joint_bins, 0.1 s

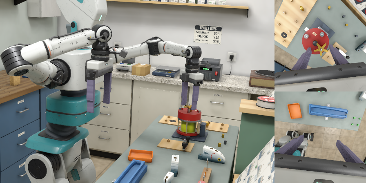R joints -23 109 54 118 121 -106 45, 320 -340 271, 0 0 -100, 0 -100 0, 128. L joints 108 34 -103 76 -75 91 -92, 548 220 164, 0 0 -100, 74 -67 0, 71. Torso joints 370. Base. Camera 877 -1585 654, -31 92 -23, 94 33 5

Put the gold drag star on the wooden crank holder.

128 128 128 128 128 128 128 255 125 129 132 127 126 130 84 141 128 128 128 128
